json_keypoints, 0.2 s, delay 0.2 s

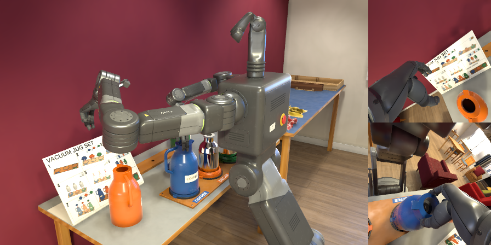R 321 5 251, 0 0 -100, -72 69 0, 69, tips 14 7 125, 24 93 128, 6 90 125, -10 40 62, -21 39 56. L 483 339 402, 0 -1 -100, -100 0 0, 67, tips 15 -6 124, 24 -88 125, 6 -88 125, -10 -41 66, -22 -39 60. Base. Camera -463 1058 811, 56 -76 -33, -81 -59 -2
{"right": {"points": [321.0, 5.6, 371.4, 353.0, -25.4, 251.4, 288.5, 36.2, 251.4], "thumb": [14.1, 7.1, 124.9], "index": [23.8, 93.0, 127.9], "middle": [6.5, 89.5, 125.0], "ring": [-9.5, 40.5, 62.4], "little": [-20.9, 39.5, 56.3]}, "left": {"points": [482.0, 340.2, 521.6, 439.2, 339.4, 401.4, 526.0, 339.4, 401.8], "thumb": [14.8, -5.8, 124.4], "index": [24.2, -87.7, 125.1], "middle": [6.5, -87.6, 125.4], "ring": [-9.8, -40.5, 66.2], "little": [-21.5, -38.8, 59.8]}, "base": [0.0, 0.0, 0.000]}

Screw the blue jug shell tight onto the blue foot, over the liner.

{"right": {"points": [319.4, 5.8, 368.7, 326.0, -30.6, 248.9, 312.9, 41.0, 248.5], "thumb": [18.1, 51.2, 113.8], "index": [22.7, 78.8, 128.7], "middle": [6.1, 62.8, 119.0], "ring": [-10.0, 40.4, 58.2], "little": [-21.0, 40.5, 53.5]}, "left": {"points": [481.3, 339.5, 522.1, 438.5, 339.0, 401.9, 525.2, 339.0, 402.3], "thumb": [14.8, -6.1, 124.4], "index": [24.2, -87.9, 125.1], "ring": [-9.8, -40.6, 65.4], "little": [-21.4, -38.8, 59.8]}}
